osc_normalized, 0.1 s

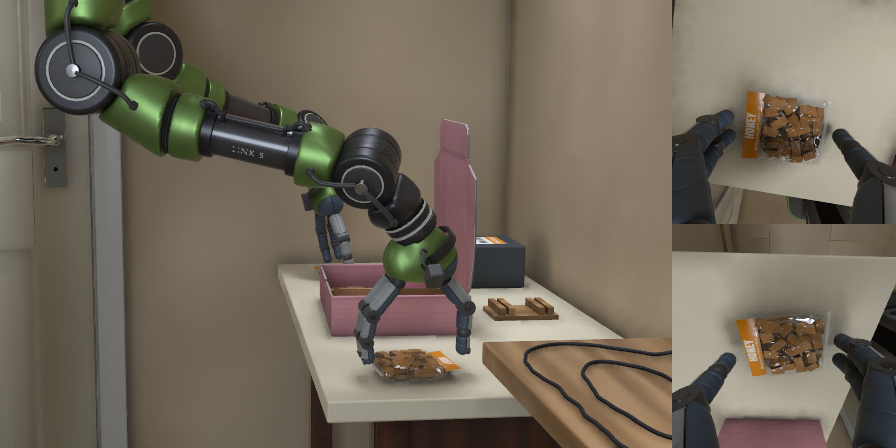R 442 -340 37, 1 12 -99, -99 13 0, 107, tips 0 -63 145, 12 62 147, -12 61 147. L 571 255 37, 23 -4 -97, -12 -99 1, 108, tips 0 63 145, 12 -62 147, -12 -61 147. Base. Camera -86 -1463 366, 35 93 -14, 94 -35 1

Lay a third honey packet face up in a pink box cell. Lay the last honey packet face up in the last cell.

[-0.002, 0.005, -0.011, 0.000, 0.000, 0.000, -0.70, 0.000, 0.000, 0.000, 0.000, 0.000, 0.000, 0.000, 0.000, 0.000, -0.003, 0.000, -0.009, 0.000, 0.000, 0.000, -0.71, 0.000, 0.000, 0.000, 0.000, 0.000, 0.000, 0.000, 0.000, 0.000, 0.000, 0.000, 0.000]
